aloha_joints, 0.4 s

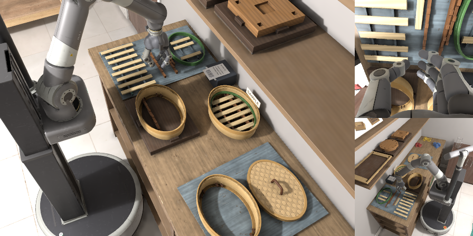R joints -30 27 -8 108 -10 55 1, 525 203 938, -3 -1 -100, 100 6 -3, 19, tips 0 -22 176, 30 20 178, 0 20 178, -30 20 178. Torso joints 752. Base. Camera 148 -1014 2134, 23 57 -79, 93 -37 0
[-0.521, 0.473, -0.134, 1.888, -0.167, 0.955, 0.022, 0.13, 0.000, -0.022, 0.176, 0.030, 0.020, 0.178, 0.000, 0.020, 0.178, -0.030, 0.020, 0.178, 0.752, 0.000, 0.000, 0.000]

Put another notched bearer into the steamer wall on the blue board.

[-0.575, 0.629, -0.115, 1.760, -0.141, 0.880, 0.120, 0.13, 0.000, -0.022, 0.176, 0.030, 0.020, 0.178, 0.000, 0.020, 0.178, -0.030, 0.020, 0.178, 0.752, 0.000, 0.000, 0.000]
